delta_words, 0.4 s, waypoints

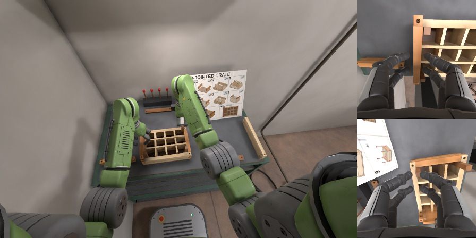R 18 636 442, 0 100 0, 3 0 -100, 14, tips 19 -15 146, 18 15 146, -18 16 147, -18 -15 146. L -194 655 339, 0 100 1, 99 0 14, 29, tips 18 23 147, 18 -23 147, -18 -22 147, -18 23 146. Base. Head -6 54. Camera 791, 0 81 59, 100 0 0

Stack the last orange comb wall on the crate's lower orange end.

R right 0 close 1t500500500i500500500m500500500r500500500 L left 21 up 22 near 12 ccw 14 open 1t500500500i500500500m500500500r500500500 B500500500 E500500
